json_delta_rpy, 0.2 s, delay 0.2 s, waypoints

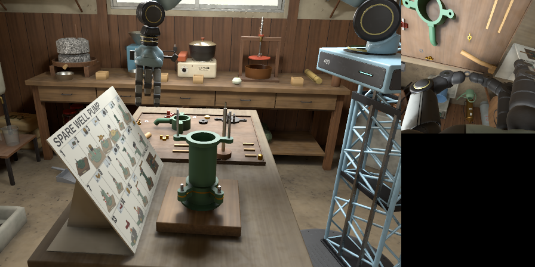R 790 -195 1071, 7 -1 -100, 7 100 0, 7, tips 0 -18 158, 30 106 171, 0 12 160, -30 105 172. Base. Camera 859 985 1392, -21 -90 -37, -98 22 2

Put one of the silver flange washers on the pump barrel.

{"arm": {"position": {"x": -38.2, "y": 108.2, "z": -15.2}, "rotation": {"roll": 0.3, "pitch": -2.8, "yaw": 25.2}, "grip": 0.00, "thumb": {"thumb_x": 0.0, "thumb_y": 3.1, "thumb_z": -1.4}, "index": {"index_x": 0.0, "index_y": 0.3, "index_z": -0.2}, "middle": {"middle_x": 0.0, "middle_y": -4.6, "middle_z": -2.2}, "ring": {"ring_x": 0.0, "ring_y": -0.1, "ring_z": 0.1}}, "base": {"forward": -0.7, "left": 0.0, "turn_left": 0.0}}
